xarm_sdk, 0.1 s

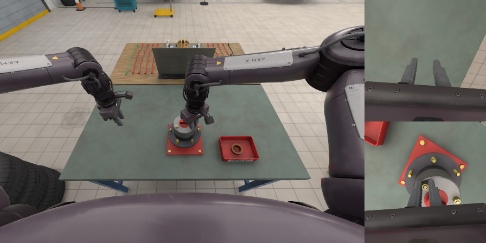R 456 -51 182, -1 -1 -100, -56 83 0, 12. L 479 287 193, 0 0 -100, -100 -9 0, 30. Base. Head 0 55. Camera 128 1 687, 57 0 -82, 0 -100 0
right.set_servo_cartesian([456.0, -51.0, 182.3, -179.9, -0.6, -146.0])
right.set_gripper_position(93)
left.set_servo_cartesian([478.7, 287.2, 193.2, -180.0, 0.0, -84.9])
left.set_gripper_position(233)
base.move(0.0, 0.0, 0.0)
head.move(-0.1, 55.1)

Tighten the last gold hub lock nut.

right.set_servo_cartesian([456.2, -49.2, 182.7, -179.6, -0.3, -162.5])
right.set_gripper_position(0)
left.set_servo_cartesian([478.6, 287.4, 192.9, -180.0, 0.0, -84.9])
base.move(0.1, 0.1, 0.0)
head.move(0.1, 55.1)
